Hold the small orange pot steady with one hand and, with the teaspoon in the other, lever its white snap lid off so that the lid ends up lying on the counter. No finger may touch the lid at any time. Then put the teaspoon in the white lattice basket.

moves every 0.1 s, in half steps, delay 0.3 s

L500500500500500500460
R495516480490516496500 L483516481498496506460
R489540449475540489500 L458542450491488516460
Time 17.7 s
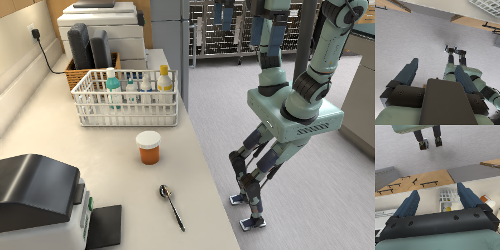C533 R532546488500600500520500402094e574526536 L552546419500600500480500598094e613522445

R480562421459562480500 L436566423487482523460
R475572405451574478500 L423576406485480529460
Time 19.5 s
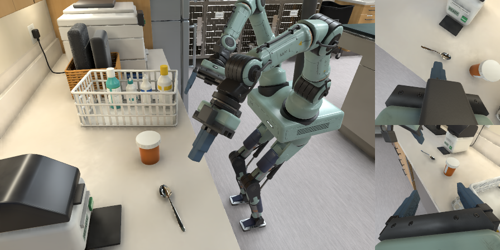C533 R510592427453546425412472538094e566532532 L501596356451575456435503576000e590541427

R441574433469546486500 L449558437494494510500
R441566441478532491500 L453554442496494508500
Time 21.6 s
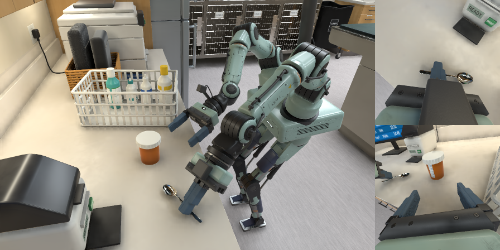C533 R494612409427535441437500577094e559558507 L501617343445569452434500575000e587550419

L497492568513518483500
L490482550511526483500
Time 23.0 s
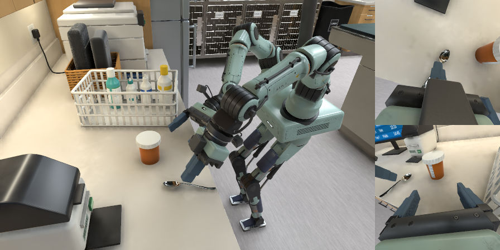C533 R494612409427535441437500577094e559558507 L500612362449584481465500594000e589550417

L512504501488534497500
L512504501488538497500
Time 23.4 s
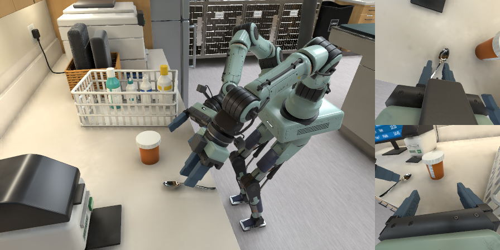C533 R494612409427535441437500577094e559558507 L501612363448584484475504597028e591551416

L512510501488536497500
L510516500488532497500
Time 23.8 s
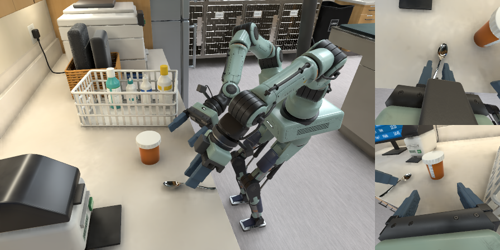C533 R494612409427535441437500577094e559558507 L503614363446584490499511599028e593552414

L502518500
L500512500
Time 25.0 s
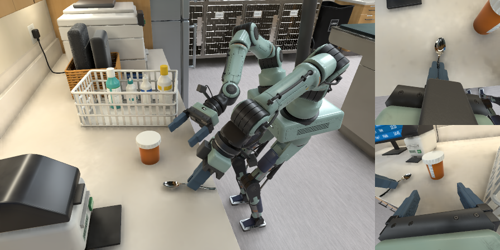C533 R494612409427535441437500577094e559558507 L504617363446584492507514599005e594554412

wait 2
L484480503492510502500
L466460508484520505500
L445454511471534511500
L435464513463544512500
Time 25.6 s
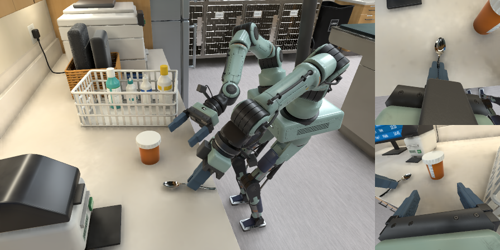C533 R494612409427535441437500577094e559558507 L503616363446584492509516598005e594554412

L431478513457550514500
L427484512455554514500
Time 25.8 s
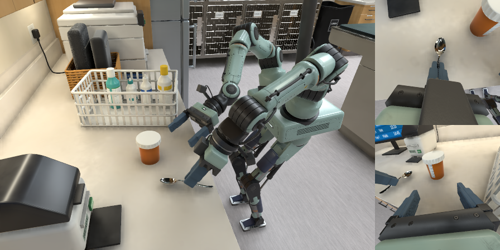C533 R494612409427535441437500577094e559558507 L499613364444582491516522596005e592554413

L429490512455554516500
L429490514455554516500
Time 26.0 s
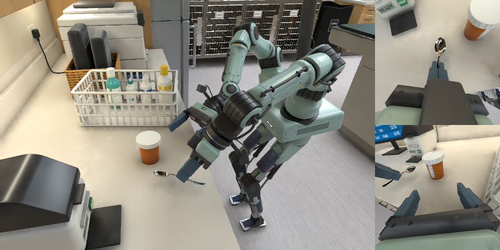C533 R494612409427535441437500577094e559558507 L492611365438578490531536588005e591555413

L431492519455554516500
L431494525455554516500
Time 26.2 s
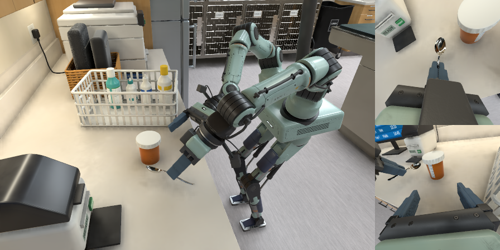C533 R494612409427535441437500577094e559558507 L488610366435575490540546580005e589558412

L432496529455552514500
L436498531459548514500
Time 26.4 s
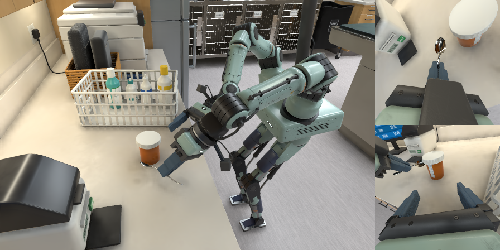C533 R494612409427535441437500577094e559558507 L482609367430571491549557566005e587561411

L455498524469536510500
L473500515482522507500
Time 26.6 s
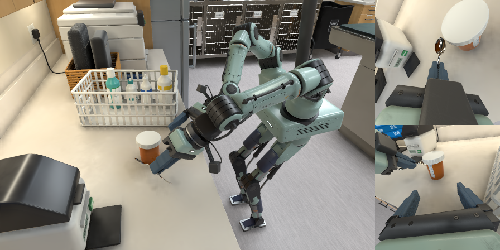C533 R494612409427535441437500577094e559558507 L476609369426567493555566550005e585565411

hold
hold
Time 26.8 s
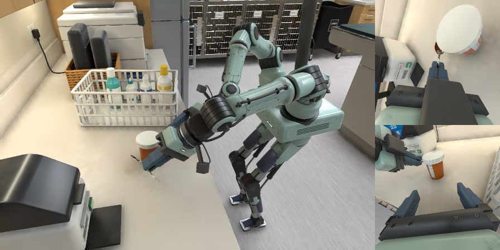C533 R494612409427535441437500577094e559558507 L472609372423564496558573536005e582568411

hold
hold
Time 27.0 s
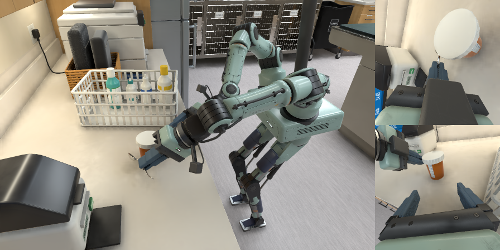C533 R494612409427535441437500577094e559558507 L470609372422563497559575531005e582569411

L515502511504502494500
L531504524509502488500e522482493
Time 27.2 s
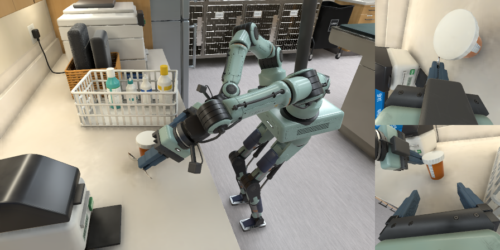C533 R494612409427535441437500577094e559558507 L470609373422562497559575530005e582569410

L544504532511504483500e528472495
L548504536511502481500
L548502536511502479500
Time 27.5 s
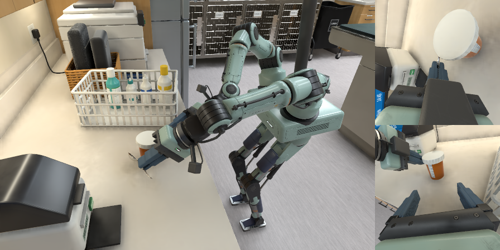C533 R494612409427535441437500577094e559558507 L471609373423564498560574531005e583568410

L548502536513502479500
L548502536513502477500
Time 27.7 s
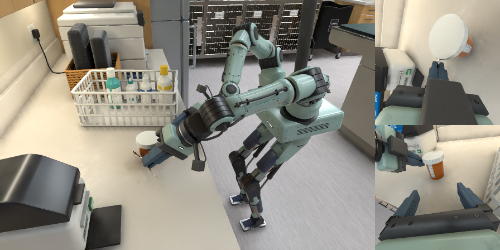C533 R494612409427535441437500577094e559558507 L475609376426567500564570533005e586565410

L548502538513502477500
L548502538511502477500
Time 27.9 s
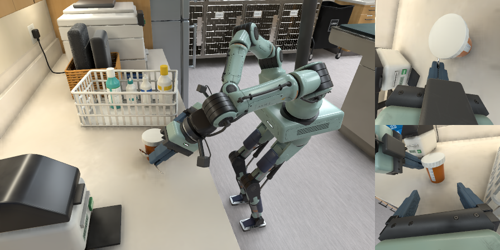C533 R494612409427535441437500577094e559558507 L479609379430571503568565535005e588562410

L546500534511500477500
L539488514513490479500
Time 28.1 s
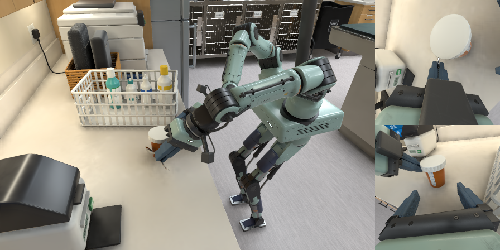C533 R494612409427535441437500577094e559558507 L483610382435576506572559537005e589560411

R498500500 L533476490513476479500
R494502496 L543466474515464477500
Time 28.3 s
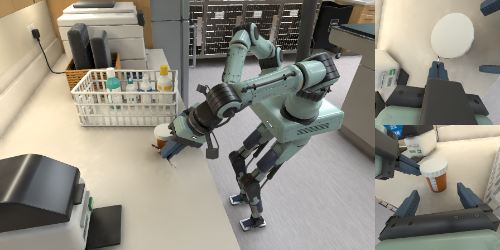C533 R494612409427535441437500577094e559558507 L487610385440579509576553538005e590557412

R488504491 L560462471515458475500
R487506489 L575460474515454473500
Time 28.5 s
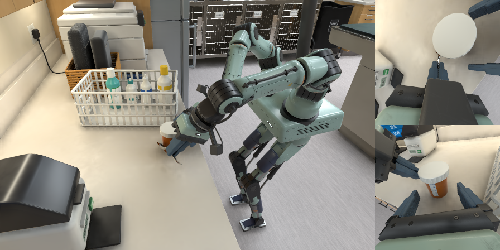C533 R494612409427535441437500577094e559558507 L490609387445583510578547542005e590556413

R485506487 L581462480515454471500
R485506487 L580464494517454471500
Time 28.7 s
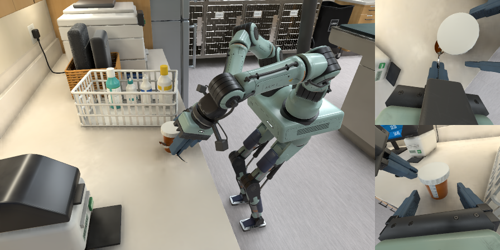C533 R494612409427535441437500577094e559558506 L494606384449586508575540552005e590554415

R485506487 L578468508519456473500
R485504487 L573472526521456473500
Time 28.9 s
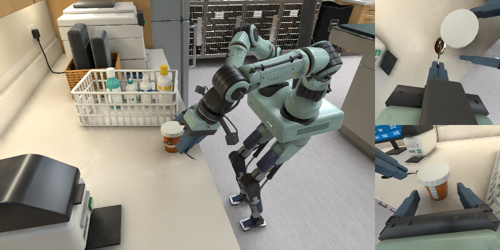C533 R493612408427535441437500577094e559560505 L500603382455589506571532563005e592550416

R485504487 L570476540523456473500
R485504487 L564480551523456475500
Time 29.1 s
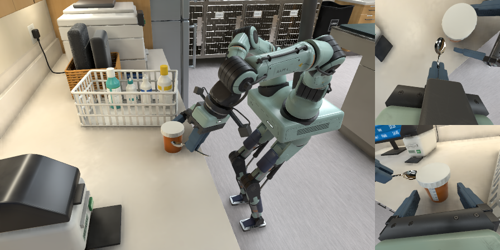C533 R491613407427535441437500577094e559562504 L506600382462592505564523574005e593547418

R487504489 L558482551521460477500
R490504492 L542488540517470483500
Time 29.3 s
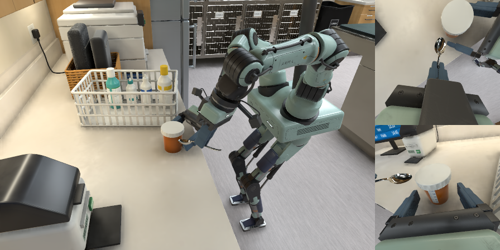C533 R490613405427535441437500577094e559563504 L513598384468595506555513582005e595544420

R492502494 L525492523510482491500
L511498511
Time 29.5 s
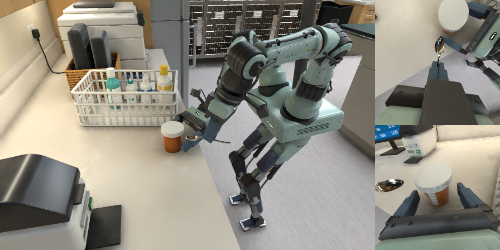C533 R489613404427535441437500578094e558565503 L518596388474596509545504589005e598540423

hold
hold
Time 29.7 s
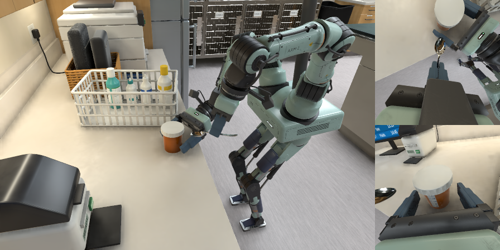C533 R488614404427535441437500577094e558566502 L522595392478597511536497593005e599539424

hold
R496500496500500500477
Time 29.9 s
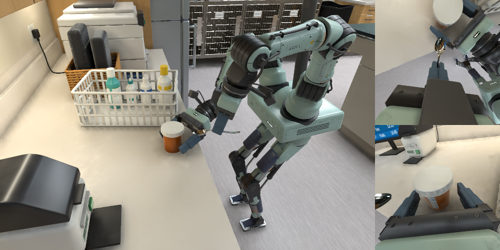C533 R487614403427535441437500577094e558566502 L522595392478597512535496594005e599538424

R492500494
R492500494
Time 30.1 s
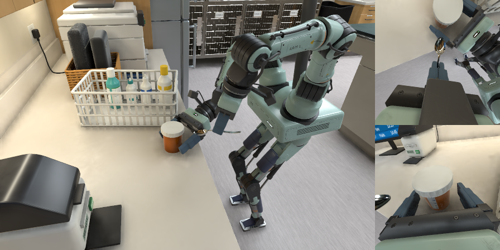C533 R487614403427535441437500577094e558566502 L522595392478597512535496594005e599538424

hold
hold
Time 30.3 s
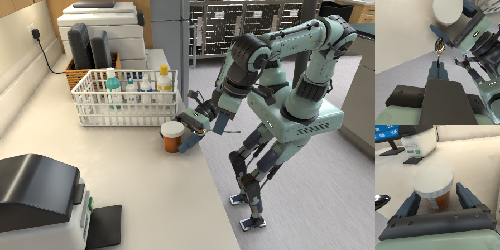C533 R487614403427535441437500578071e558567502 L522595392478597512535496594005e599538424

hold
hold
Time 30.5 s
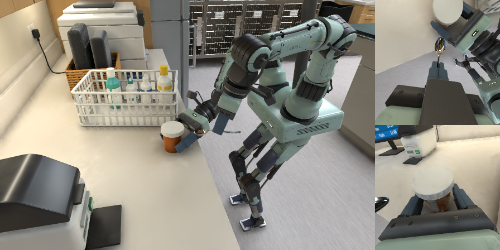C533 R486614403427535441437500577071e558568501 L522595392478597512535496594005e599538424

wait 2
R500500500500500500460
R500500500500500500460
R500500500500500500460
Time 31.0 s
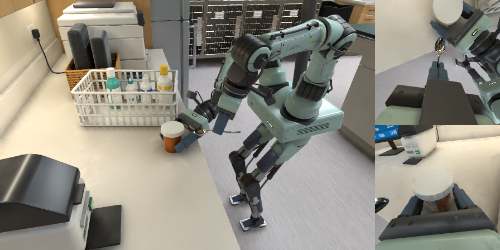C533 R486614402427535441437500577071e558568501 L522595392478597512535496594005e599538424

R500500500500500500490
R500500500500500500490
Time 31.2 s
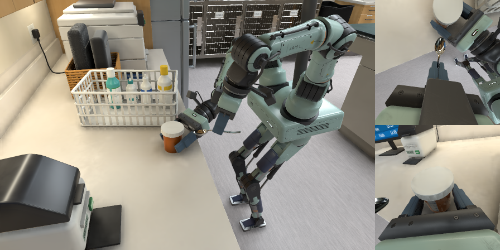C533 R486614402427535441437500577060e558568501 L522595392478597512535496594005e599538424

R500500500500500500490
R504500500500498500500 L506500506502496498500
R512500505500494500500 L517504519508490496500
R522500507500490500500 L523508529512486497500
R529500511500488500500e497468520 L522510533514484497500
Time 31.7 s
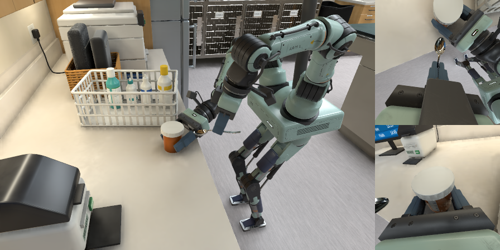C533 R487614402428535440436500577060e558568501 L522595393479597512534496594005e599538424

R530500509500488500500e497470520 L512512533512488497500
R522500507500490500500e497478516 L499514528
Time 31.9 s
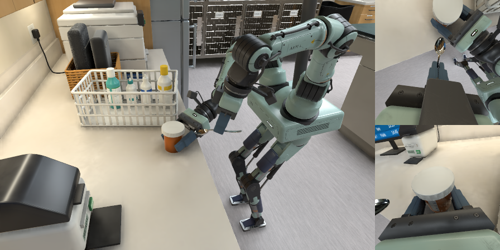C533 R488614403429535439435500576060e558566503 L524595394479597514531493595005e600537425

R514500505 L489514523
L485512515
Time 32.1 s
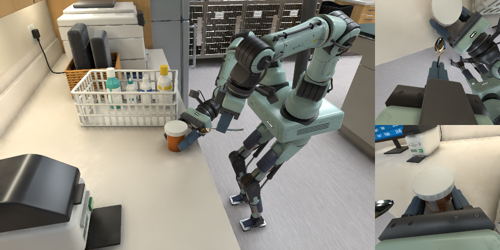C533 R491614404432534436432500573060e558563504 L526596398479596517526488596005e602536426

hold
L496504504
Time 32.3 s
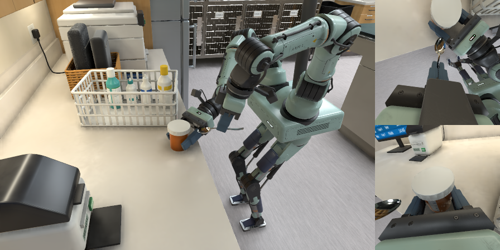C533 R492614404432534435430500572060e557562505 L525597399479596518526488596005e601536426

R500500500
hold
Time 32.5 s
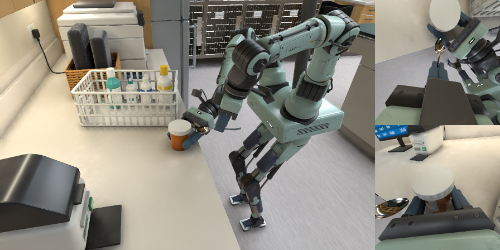C533 R492614404433535434430500572060e557562506 L524598400480596518526487596005e601536426

hold
L494500502500498500500
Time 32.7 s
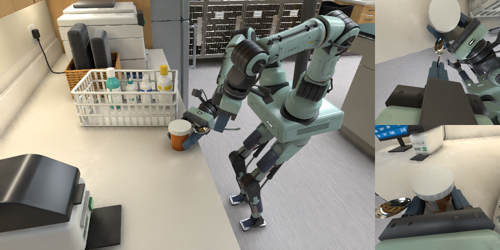C533 R492614404433535434430500572060e557562506 L524598400479596518526487596005e601536426

L488502503
L482504505502498500500
L482504505502498500500
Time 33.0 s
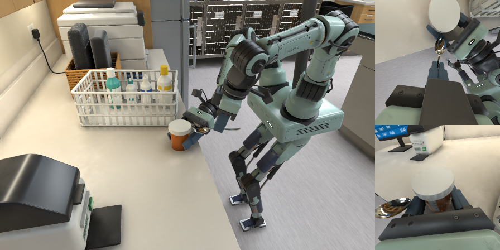C533 R492614404433534434430500572060e557562506 L523598400479596518525487596005e601536426

L486506503504498506500
L488508501505498514500
